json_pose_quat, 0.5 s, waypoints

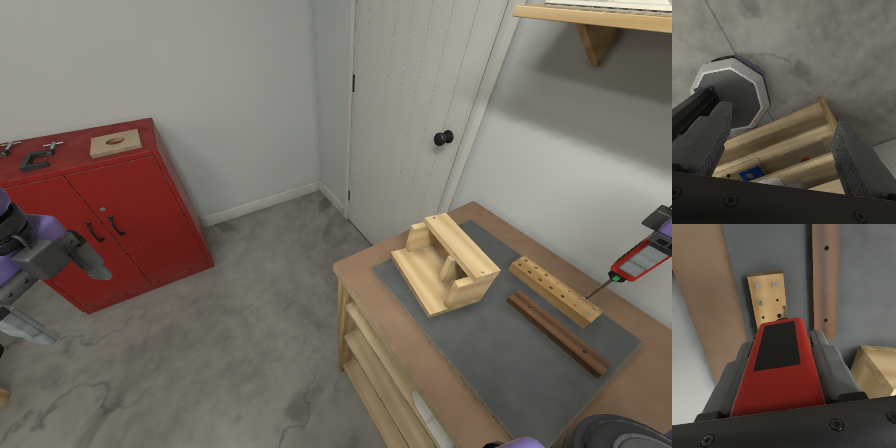R 298 -700 231, 5 4 -100, -33 94 2, 46. L 421 280 322, 0 0 -100, 93 -37 0, 88. Base. Head -15 43. Camera 130 -23 656, 70 -19 -68, -27 -96 0
{"right": {"position": [0.298, -0.700, 0.231], "rotation": [0.027, -0.167, 0.986, 0.017], "gripper": 0.046}, "left": {"position": [0.421, 0.280, 0.322], "rotation": [0.000, -0.827, -0.562, 0.000], "gripper": 0.088}, "base": [0.000, 0.000, 0.000], "head": [-0.270, 0.750]}

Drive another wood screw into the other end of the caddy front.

{"right": {"position": [0.280, -0.713, 0.210], "rotation": [-0.001, -0.126, 0.992, -0.001], "gripper": 0.036}, "left": {"position": [0.421, 0.281, 0.321]}}
